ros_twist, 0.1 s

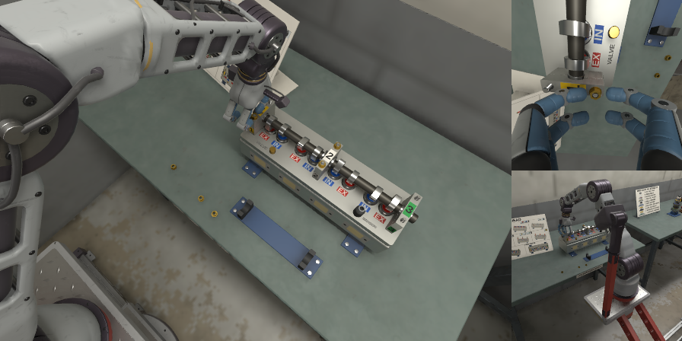R 865 48 1055, -1 12 -99, -99 -14 0, 24, tips 19 -20 131, 18 20 131, -18 19 130, -18 -19 130. Base. Camera 558 -249 1639, 32 28 -91, 65 -76 -1

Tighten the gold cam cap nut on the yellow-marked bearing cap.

twist: {linear: {x: 0.000, y: 0.000, z: 0.000}, angular: {x: 0.00, y: 0.00, z: 0.00}}
gripper: {position: 0.023}
thumb: {thumb_x: 0.000, thumb_y: 0.000, thumb_z: 0.000}
index: {index_x: 0.000, index_y: 0.000, index_z: 0.000}
middle: {middle_x: 0.000, middle_y: 0.000, middle_z: 0.000}
ring: {ring_x: 0.000, ring_y: 0.000, ring_z: 0.000}
cmd_vel: {linear: {x: 0.000, y: 0.000}, angular: {z: 0.00}}
